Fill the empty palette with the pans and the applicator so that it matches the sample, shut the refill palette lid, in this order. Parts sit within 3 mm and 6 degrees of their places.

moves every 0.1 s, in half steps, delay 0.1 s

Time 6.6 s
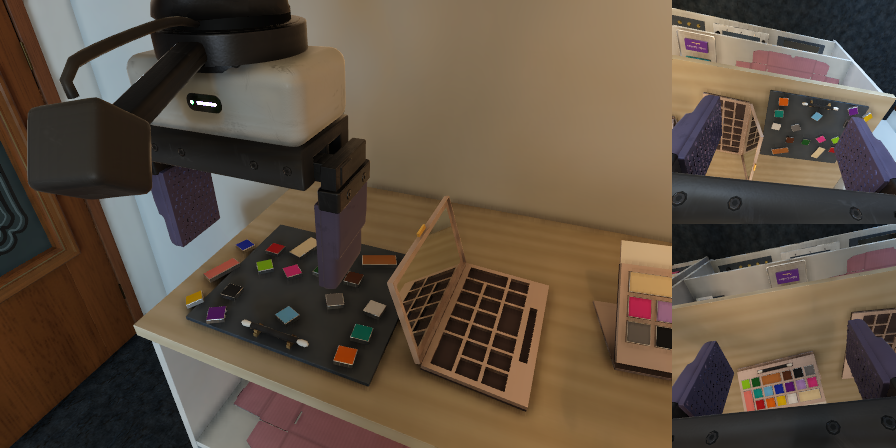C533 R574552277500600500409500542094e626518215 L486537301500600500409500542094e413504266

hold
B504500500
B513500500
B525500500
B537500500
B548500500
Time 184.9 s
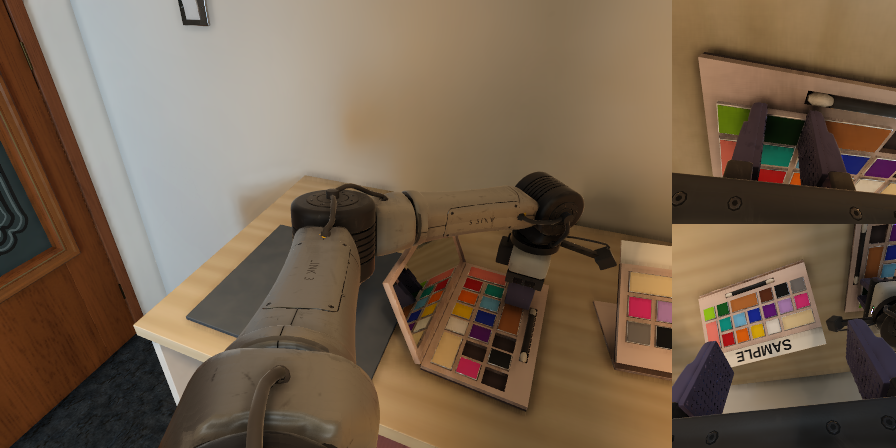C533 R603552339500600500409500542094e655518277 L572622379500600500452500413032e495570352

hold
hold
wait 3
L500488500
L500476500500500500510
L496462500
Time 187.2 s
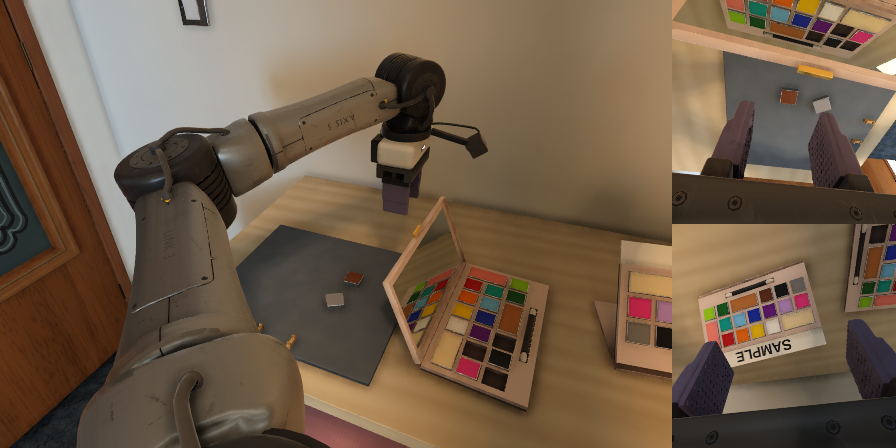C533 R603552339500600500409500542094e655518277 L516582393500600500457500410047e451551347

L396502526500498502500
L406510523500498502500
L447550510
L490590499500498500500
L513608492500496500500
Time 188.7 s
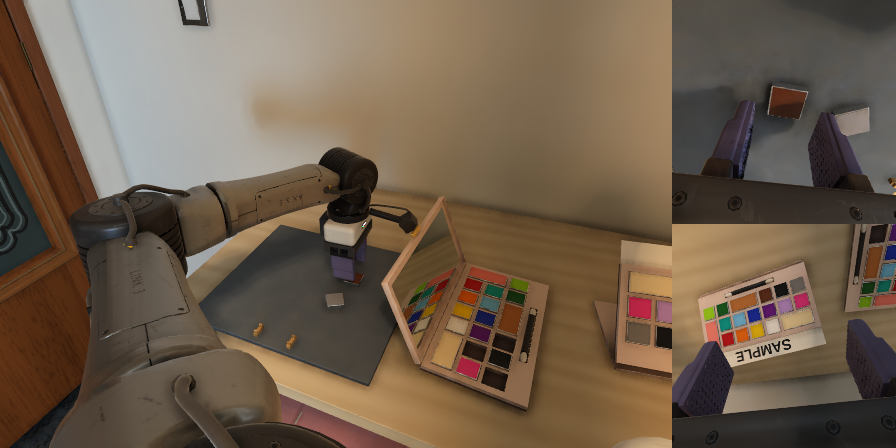C533 R603552339500600500409500542094e655517277 L502617396502600499461500408047e441564340

L502530496
L502532496
L500518500502500504460
L498508502502500502460
L500502500500500502460
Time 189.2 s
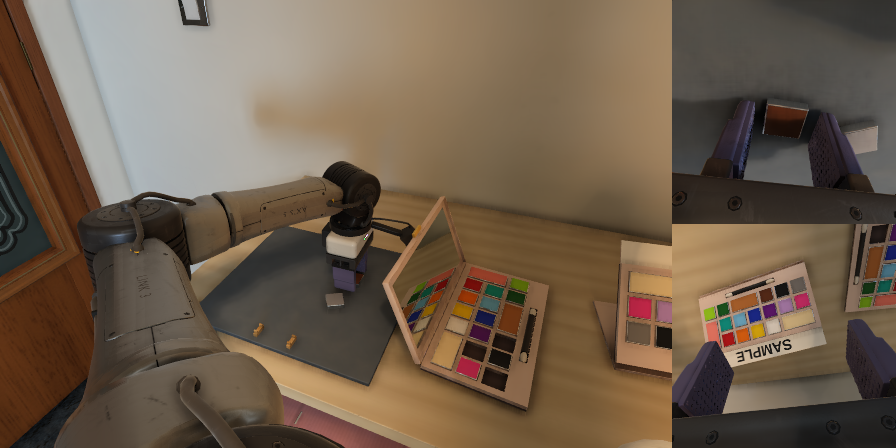C533 R603552339500600500409500542094e655517277 L502623395500600500461500408041e442566340

L500500500500500500460
L500500500500500500464
hold
hold
hold
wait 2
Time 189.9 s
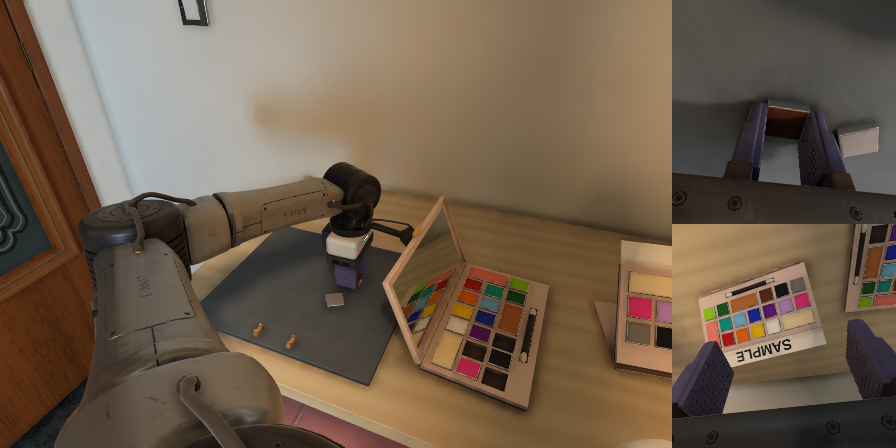C533 R603552339500600500409500542094e655517277 L502623395499600500461500408029e442566341

L500484500
L500468500
L498456502
L494452503
L493434505500502500500
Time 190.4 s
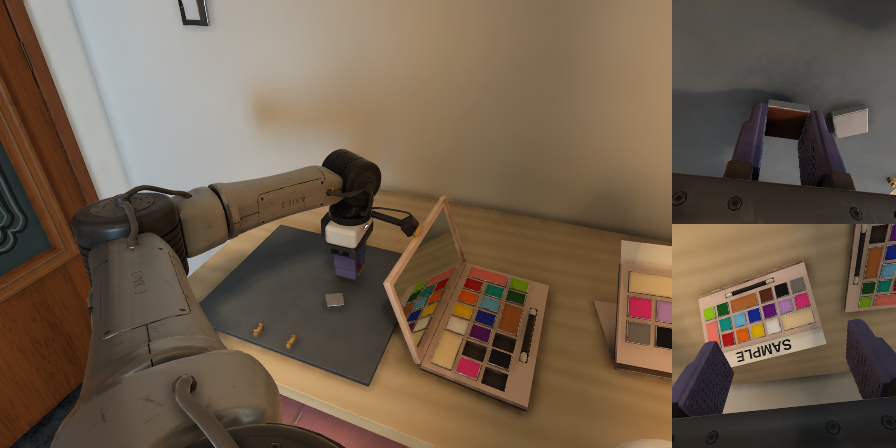C533 R603552339500600500409500542094e655517277 L501613395499600500461500408029e441563340

L491418505e492462501
L491404507500502500500
L489398507500502500500
L491396505500502500500
L498406500500502500500
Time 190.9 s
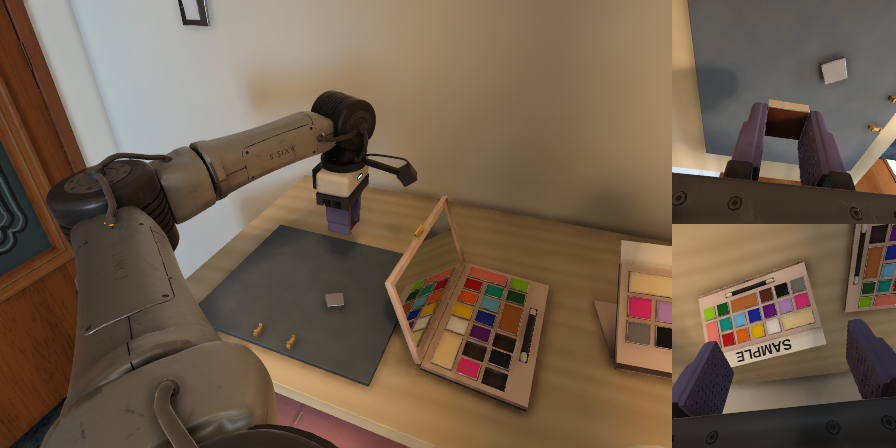C533 R603552339500600500409500542094e655517277 L499587397500600501459500409029e440553341

L534442476498504500500
L569482452
L590502439500502500500
L590502439500502500500
L590500439
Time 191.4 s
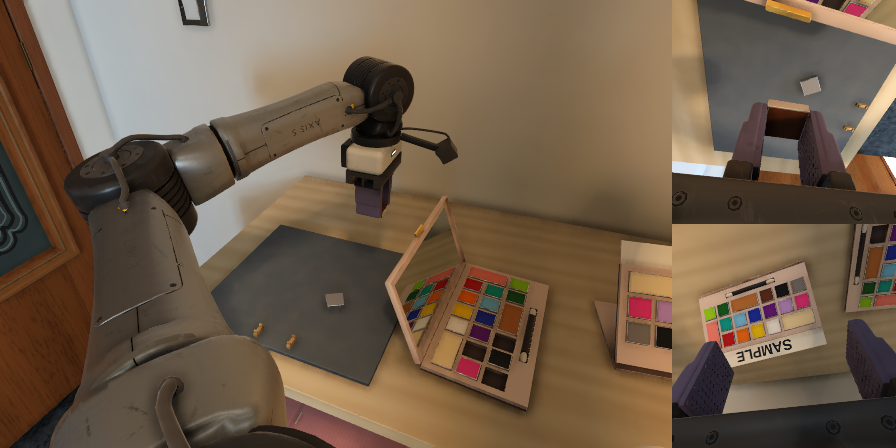C533 R603552339500600500409500542094e655517277 L518582384499600500457500410029e446551345

L590502439500502500500
L588508440500504498500e549500521
L586516442
L582528444498502500500
L580544445498502500500
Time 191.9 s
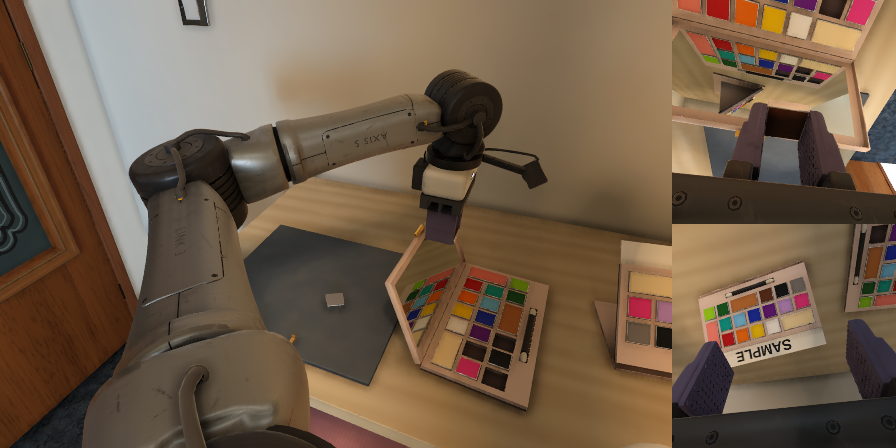C533 R603552339500600500409500542094e655517277 L541587368499600500455499411029e461553350

L573560449500502500500
L562572457500504500500
L550584466
L539592473500502498500
L526586481
